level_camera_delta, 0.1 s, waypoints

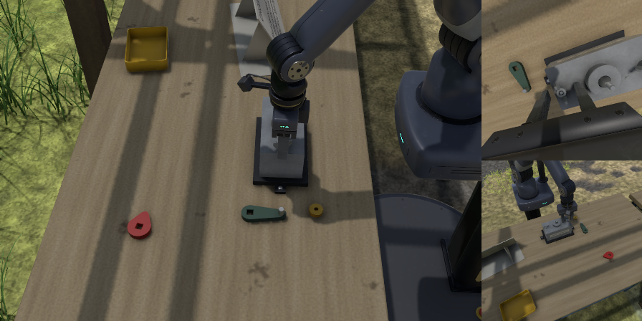R 78 853 799, -1 100 0, 10 0 99, 47. Base. Camera 958, -1 75 66, 100 1 0

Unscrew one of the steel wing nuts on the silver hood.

R500500500499552500499 B501500500
